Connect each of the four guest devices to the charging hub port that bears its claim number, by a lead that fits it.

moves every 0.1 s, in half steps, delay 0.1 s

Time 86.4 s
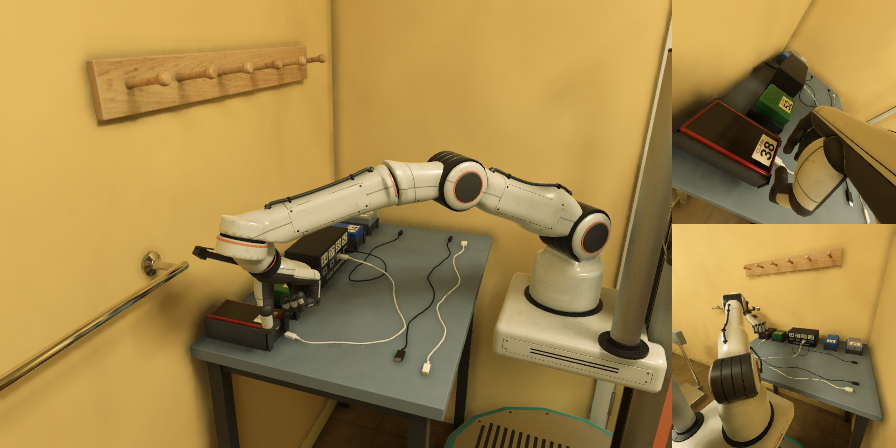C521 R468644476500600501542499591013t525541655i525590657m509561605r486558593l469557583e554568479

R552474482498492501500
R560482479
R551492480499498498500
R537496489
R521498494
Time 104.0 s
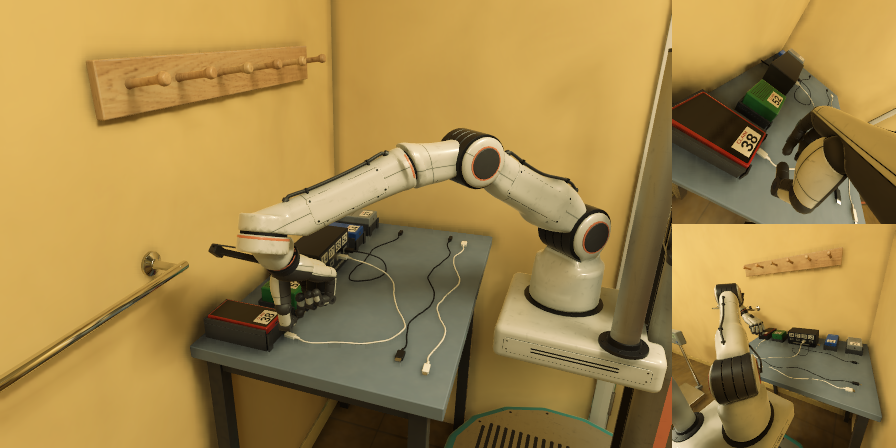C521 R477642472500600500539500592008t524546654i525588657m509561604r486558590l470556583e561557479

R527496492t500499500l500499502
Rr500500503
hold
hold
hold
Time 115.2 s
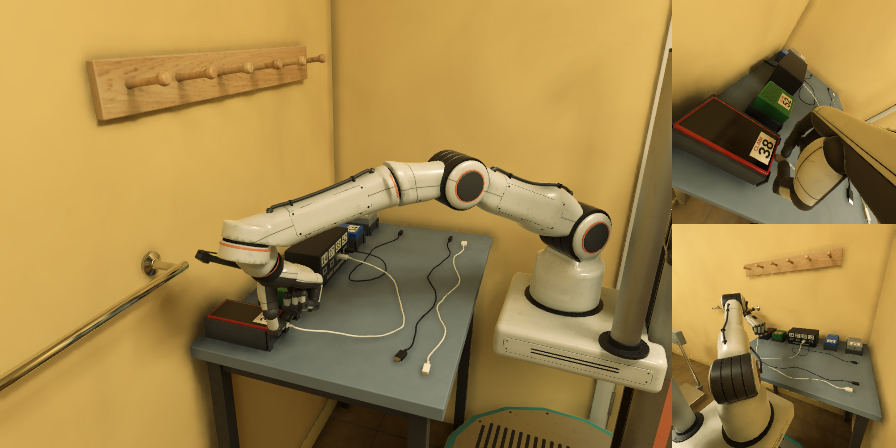C521 R469646476500600502543498590000t524552654i527581656m509564589r485561579l469560572e555568479

Rt506524486i504476484
R498498504500502500500t506524486i501475483
R494498502t504526485i497475484
R498500501500502500500i503473483
R498496501i505473482
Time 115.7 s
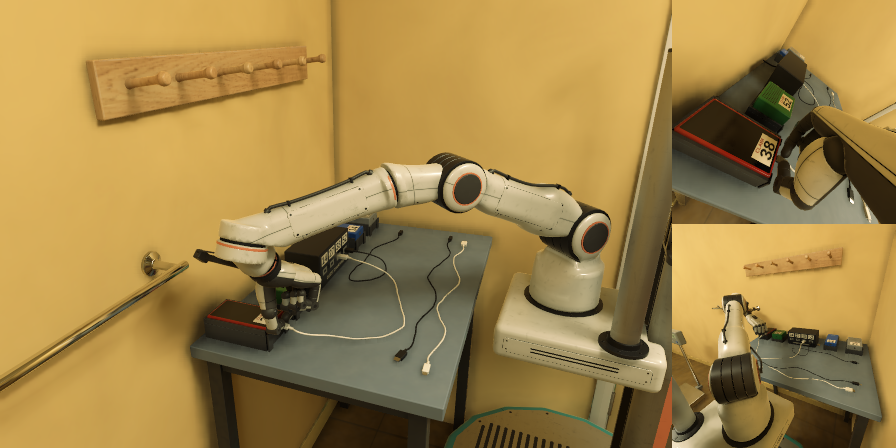C521 R468646476500600502544498590000t523553655i527581657m509564589r485561579l469560572e554569479

R498498501500502500500t506527483
R498498501500502500500
R497498502500502500500
hold
R495498504
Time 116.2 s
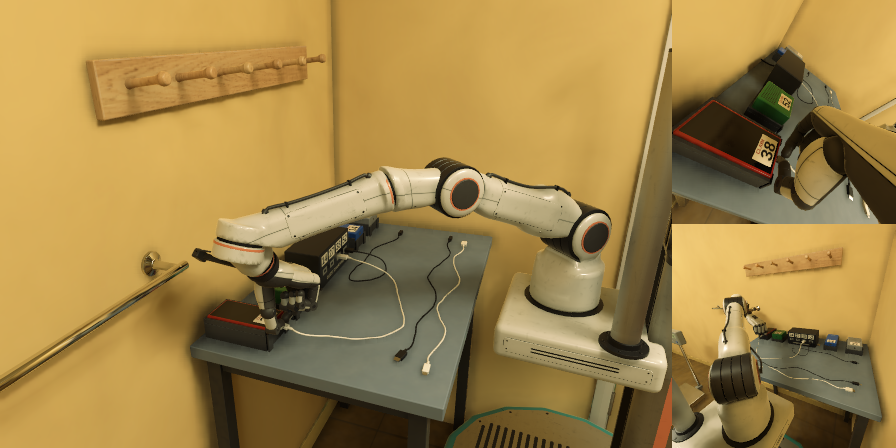C521 R468646476501600502547498588000t522553655i526581657m509564589r485561579l469560572e553572479

R494496502500500500500t505527484i506472481
R494498502
R497498502
R497498502500500500500
hold
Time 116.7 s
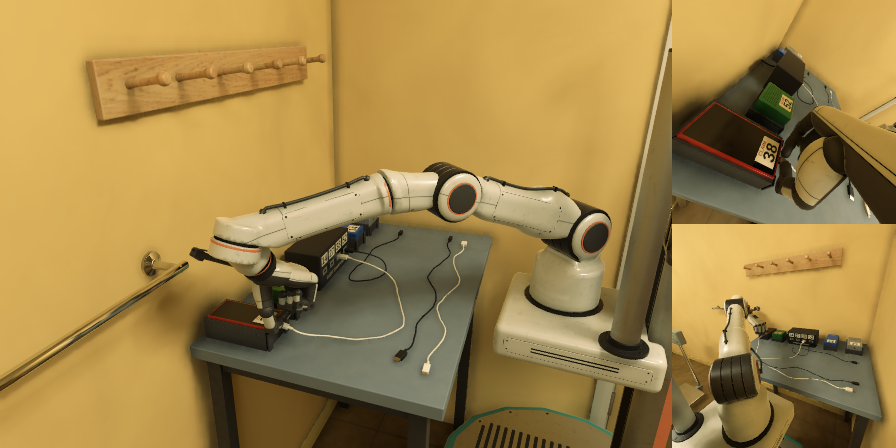C521 R467646477501600502547498588000t520554654i526581658m509564589r485561579l469560572e552574479

R497498502
Rt506520489i504478486
R500500500t502507497i501492496
R503500498t500499500i500501500
R506500498t500498500
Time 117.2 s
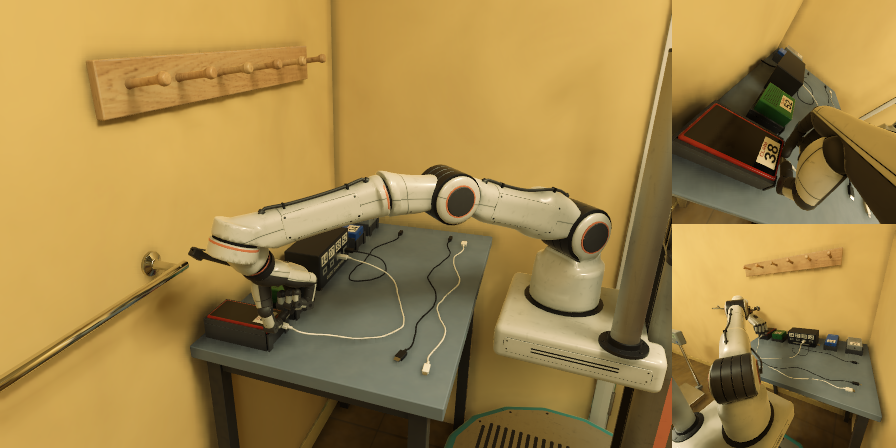C521 R466646477501600502547498588000t519554654i526581658m509564589r485561579l469560572e551575479

R506500498t500497500i500502500
R506498498t500496500i500503500
R507496499t501494500i499506500m500499502r500499502l500499502
R507488499t504493500i499508499m500499508
R512480499i499505499m500497511r500497508l501497507
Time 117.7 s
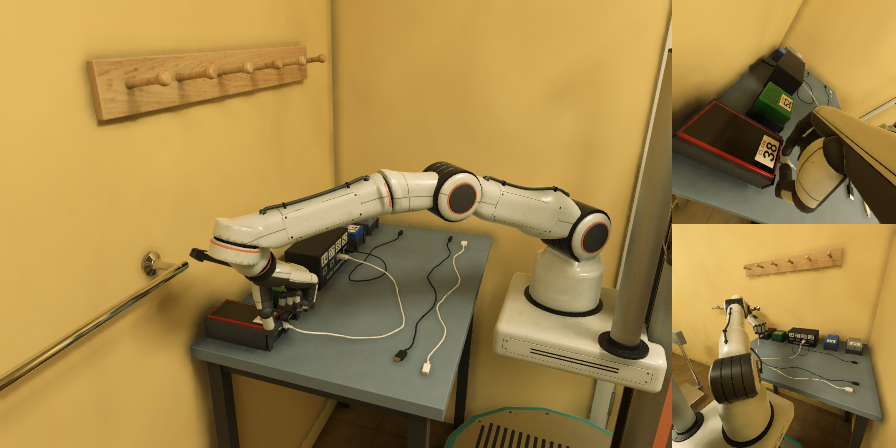C521 R467646476501600502547498588005t519548654i526587657m509563590r485560581l468559573e552574479

R527472492498492501500t504497500i500501499m500498510r500498505l502496506
R542470485497484502500i500499500m500500508r501496506l501498507
R555474480498486501500m500501505r501497505l501499506
R558486480500490500500l500501504
R548492483r500500503l501500503
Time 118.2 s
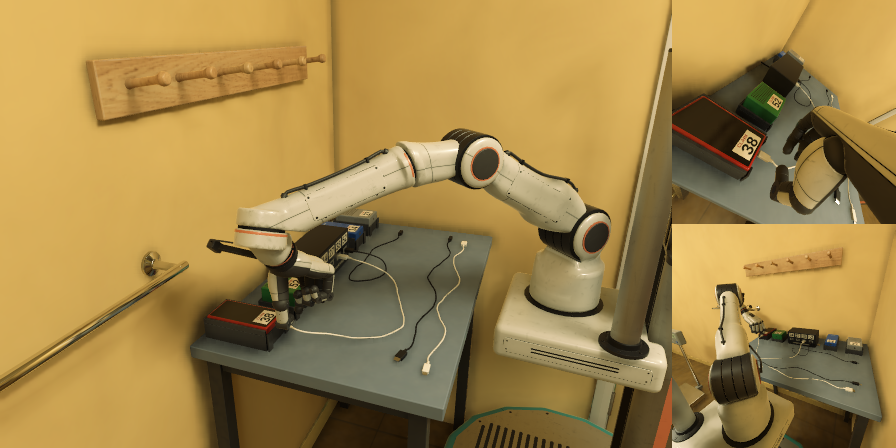C521 R476640473499600500539500592011t524544654i525590657m509562604r486555590l469555583e561558479

R533496490m500500501
R518498496r500501502
hold
Rr499501502
hold
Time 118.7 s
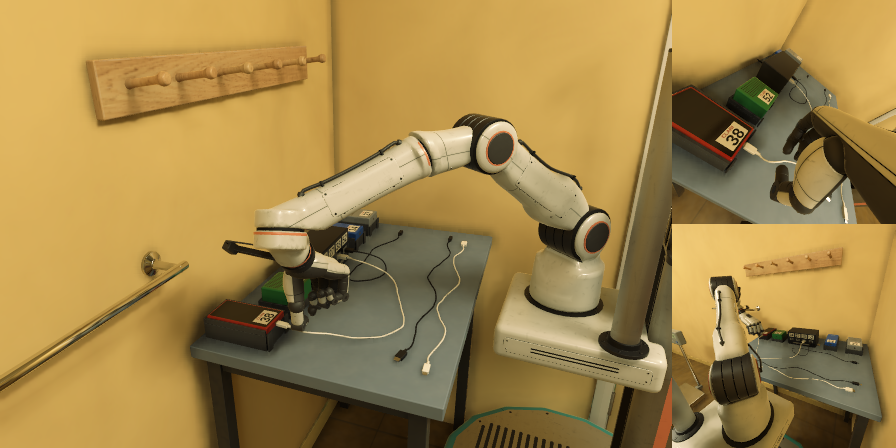C521 R482640471499600500537500593010t524544654i525590657m509562605r486556593l470555585e566551479

R501500502
R491502505502500499500t501503499i500496498m500500499r500501499l500500499
R477506510503500498500t501502501i500498500m500500501r500501500l501500500
R461514518506500498500t501504499i501496498m500500499r500501499l500500499
R450520521509500498500t501508497i501493497m500500496r500500496l501500496
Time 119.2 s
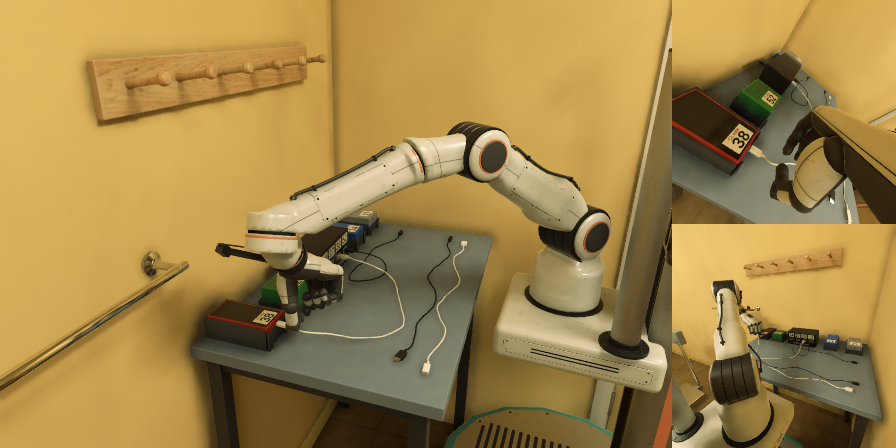C521 R478641472501600502538497593007t525546654i525588656m509561605r486557593l470556585e564554479

R458524518506500498500t500499500i499500500m500500501r500500501l500500501
R476526511i499503502m500500502r500500502l500500501
R488522507501498502500t499495502
R495516504
R497508502
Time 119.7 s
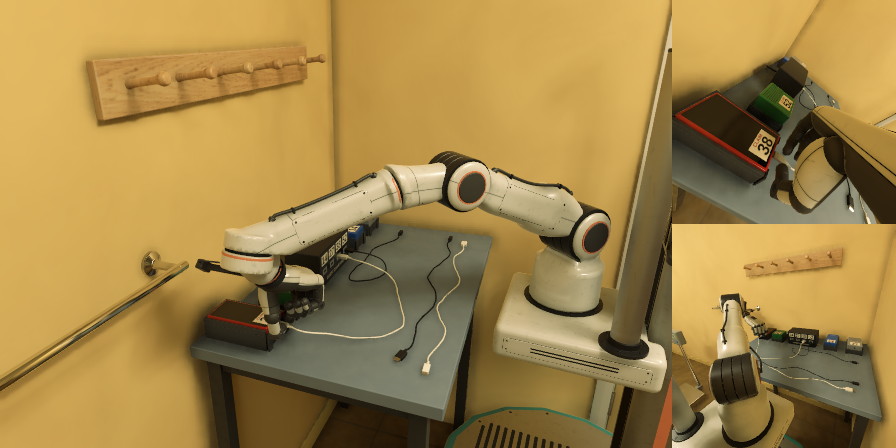C521 R470648476503600506537493593008t525546654i525587656m509561605r486557594l469556584e555568477

hold
hold
Rt500505500i500497500
Rt500507500i500495500
hold
Ri501495500
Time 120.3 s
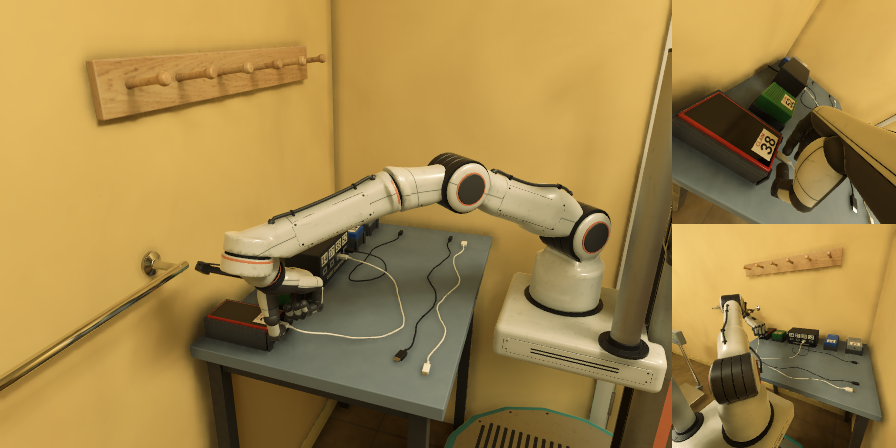C521 R469648476502600506537493593003t524550655i525585657m509561605r486557594l469556584e555569477

Rt500497500i500499500
Rt501507496i502490495m500500498r500500498l501500498
Rt503518490i504481489m500500495r500500496l501501496
Rt504526485i506475483r500500496
R503496500500502500500t503524487i504477485m500500495r500500496l501501496
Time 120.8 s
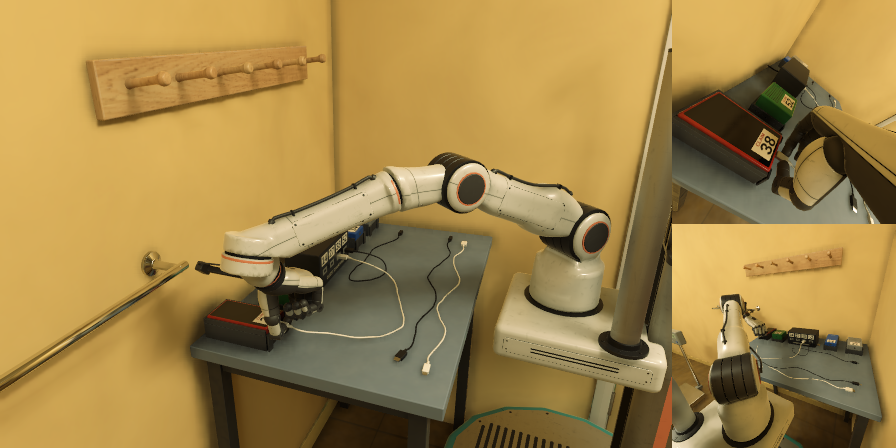C521 R469648476502600506537493593000t525553653i527581656m509561603r486557592l470556583e555569477

R498496501500504500500t503524487i503475484m500500495r500500496l501501497
R497496502500508500500t504524488i505475485r500501496l501501497
R496494501500510500500m500500496r500501496l500501497
R494494502500508500500m500500496r500501496l500501497
R492496503
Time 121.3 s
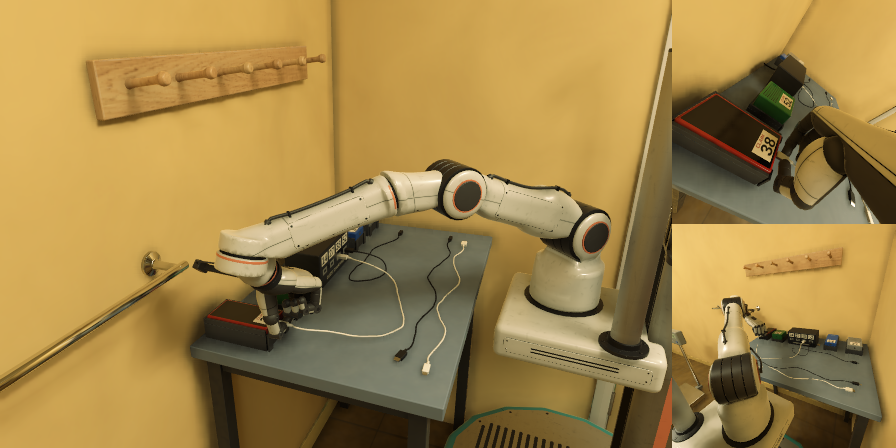C521 R469648476503600506542493590000t523555653i526581656m509562596r486558586l470558577e553573477

R492498506501498502500i505474483m500501496r500501496l500501497
R493500508501494502500
R493500508500492500500
R491500507m500502498r499502498l500500499
R489498509500500500500
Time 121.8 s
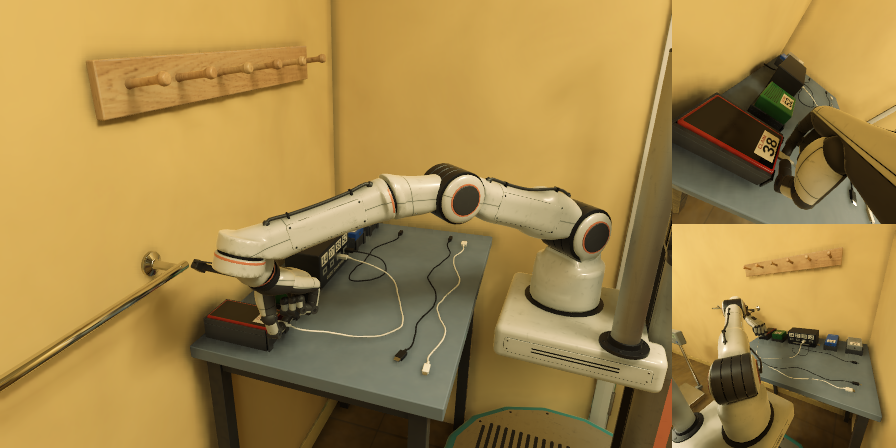C521 R468648476502600506542493591000t522555653i526582656m509563590r486559581l469559573e553574477

R488496507500506500500
R488496507500508500500t505517491i504479488
R492496506t503506497i502492496
R498496504t501499500i499499499m500499500r500499500
R502498503t502498500i499500499
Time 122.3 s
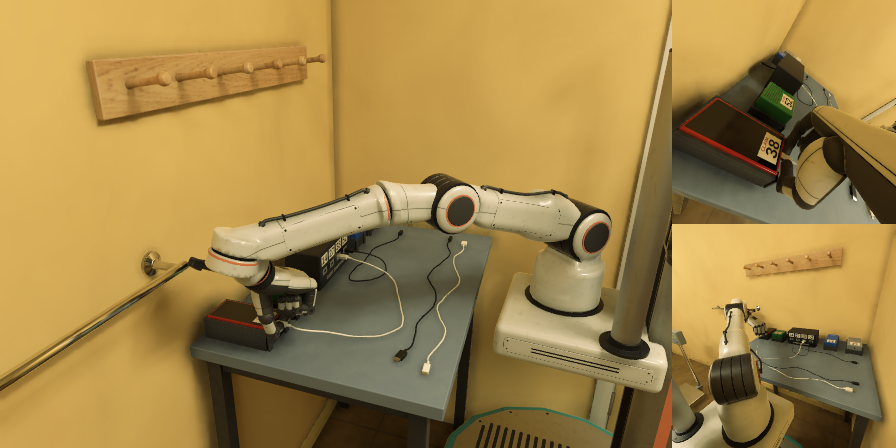C521 R467648476502600506546494589000t520556652i527583657m509564589r486560580l469559573e551579477

R507498502t501497500i499500499
Rt501497500i500501499
Rt501493501i499504499m500500503r500500502l500499502
Rt503491502i499505499m500499508r500499506
R506496501t505490503m500497510r500499505l501498507
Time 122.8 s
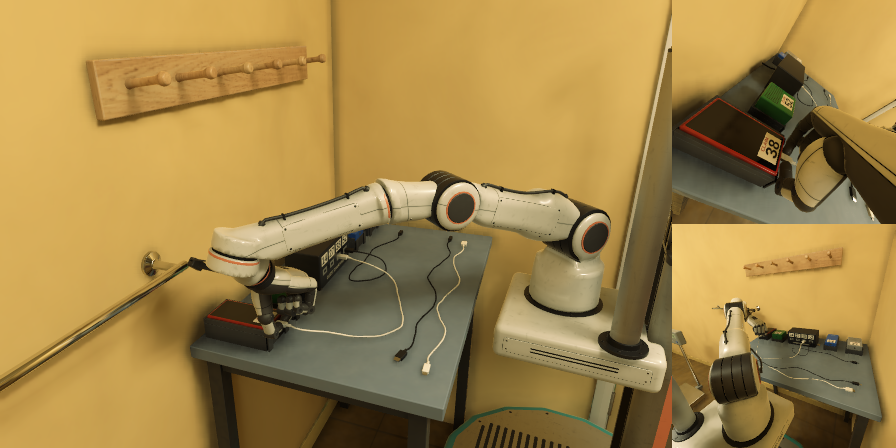C521 R467648476503600506545493589002t520552652i525586657m509563589r486559580l469559573e551578477

R507490499t506491503i500501500m500498510r500498509l501499504
R509482498t506491503m500500508r500499506l502497505
R522476496496494501500r500499506l501498504
R535474493492490503500l501498504
R547474486492490503500t498503499m500500502r500500503
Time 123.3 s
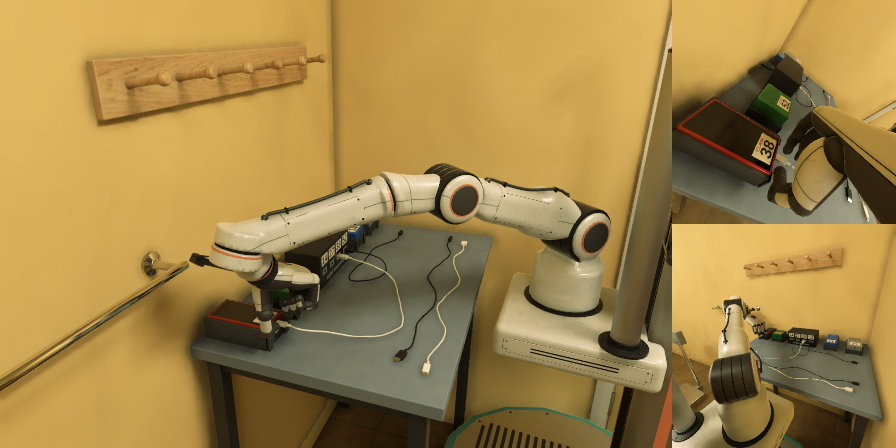C521 R469645475502600505543495590015t527540656i525590656m509561604r486557591l470555581e554571478

R558482480494492502500t498505499l500500502
R555490480496494501500t498505499l500501502
R543494487
R525498493
hold
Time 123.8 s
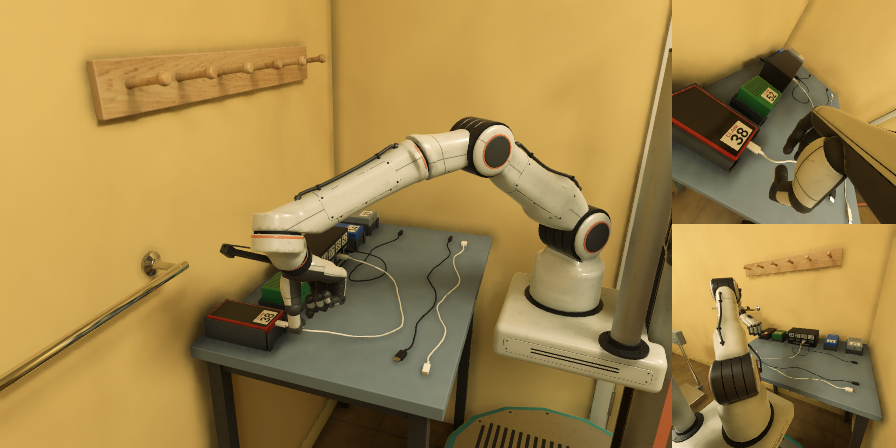C521 R481642471499600500537500593011t525544655i525590656m509561605r486557594l469555584e566551479

hold
hold
hold
R513494500500490500500t500498500i500501500
R524490499500478500500
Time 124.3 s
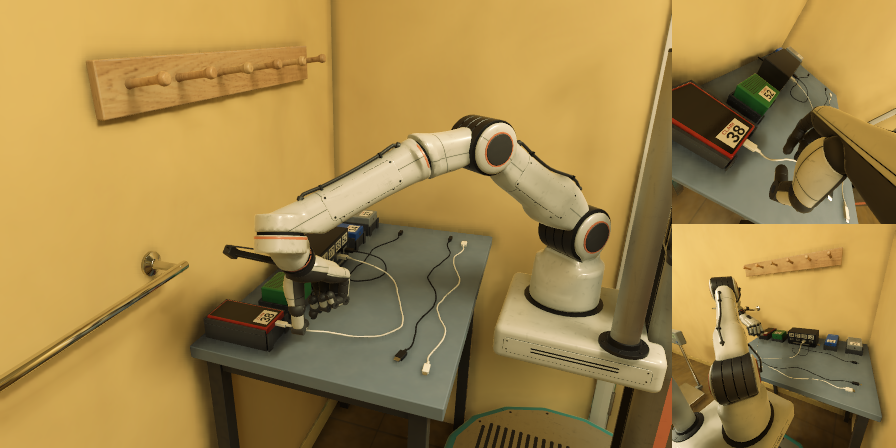C521 R482642470500600500537500593010t525544655i525590656m509561605r486557594l469555585e566551479

R532484498501470502500
R534486498501466502500
R538486496500466500500
R536486497500466500500
R536488497500464500500
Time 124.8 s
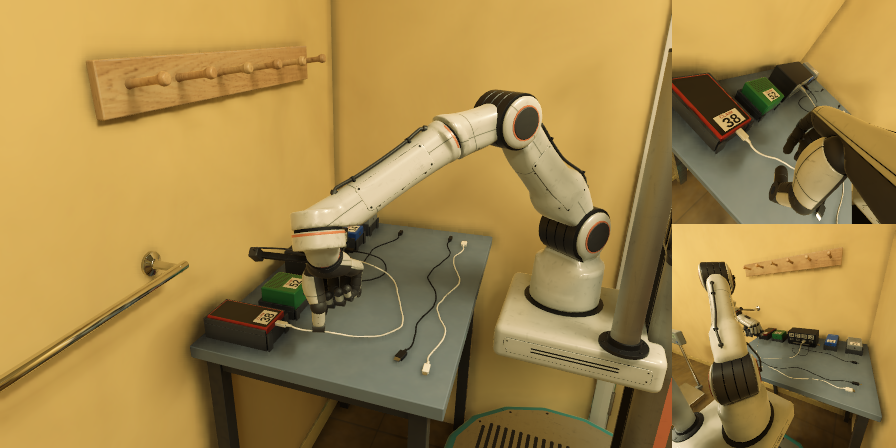C521 R490639469500600500510500599013t525542655i525591656m509561605r486557594l469555585e578539481

R536490497500466500500
R537490499500466500500
R537490499500466500500
R536492497500466500500
R536494497500464500500
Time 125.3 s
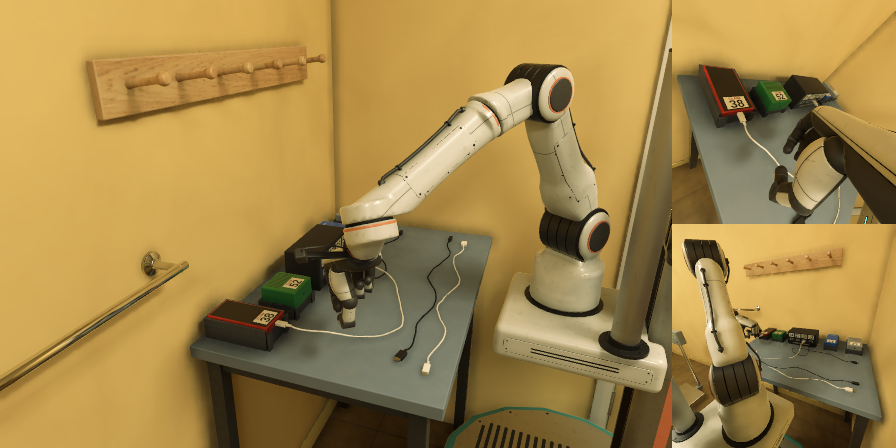C521 R500637469500600500476500597013t525542655i525591656m509561605r486557594l469555585e593528486

R534496498500466500500
R534498498500466500500
R536500497500466500500
R536502497500466500500
R536506500500466500500
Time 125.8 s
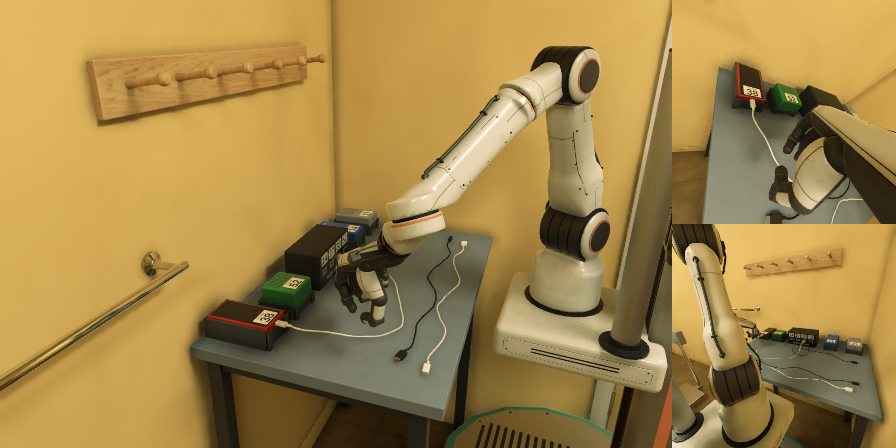C521 R509637467500600500445500583013t525542655i525591656m509561605r486557594l469555585e607521492

R536508500500464500500
R534508498500466500500
R534510498500466500500
R534512498499466498500
R534514498499466498500
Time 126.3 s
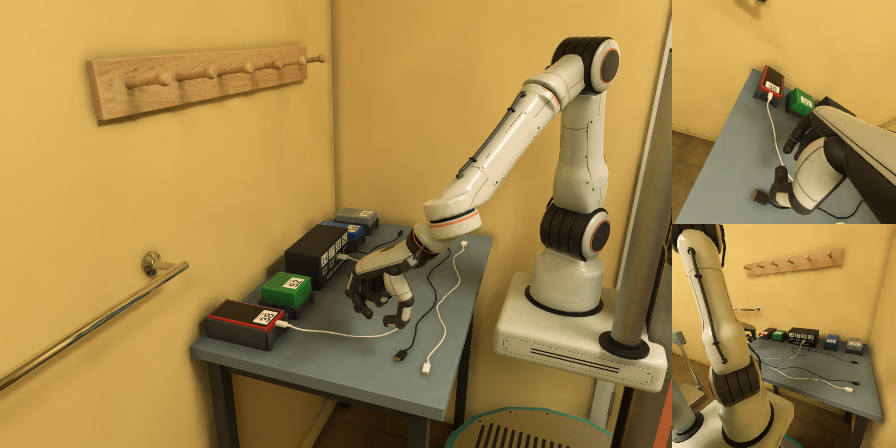C521 R519639467499600501420499560013t525542655i525591656m509561605r486557594l469555585e619518500

R534516498498466501500
R534516498498466501500
R530514499499468498500
R523510500499476498500
R514506502500488500500
